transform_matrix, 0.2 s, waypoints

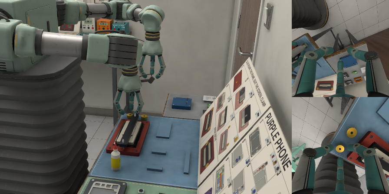R 365 147 35, 0 0 -100, 3 -100 0, 41, tips 0 -28 147, 25 14 147, -25 14 147. L 421 319 129, 0 0 -100, -8 100 0, 42, tips 0 29 147, 25 -15 147, -25 -14 146. Base. Camera 610 -965 583, -15 91 -40, 99 17 2
right matrix: 0.999 0.033 -0.001 0.365 0.033 -0.999 -0.005 0.147 -0.001 0.005 -1.000 0.035; gripper: 0.041; thumb: 0.000 -0.028 0.147; index: 0.025 0.014 0.147; middle: -0.025 0.014 0.147
left matrix: -0.996 -0.084 0.000 0.421 -0.084 0.996 0.000 0.319 0.000 0.000 -1.000 0.129; gripper: 0.042; thumb: 0.000 0.029 0.147; index: 0.025 -0.015 0.147; middle: -0.025 -0.014 0.146
base: 0.000 0.000 0.000

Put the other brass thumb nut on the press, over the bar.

right matrix: 0.999 0.033 -0.001 0.365 0.033 -0.999 -0.004 0.148 -0.001 0.004 -1.000 0.018; thumb: 0.000 -0.029 0.147; index: 0.025 0.015 0.147
left matrix: -0.997 -0.082 0.001 0.421 -0.082 0.997 0.002 0.319 -0.001 0.002 -1.000 0.129; index: 0.025 -0.014 0.147
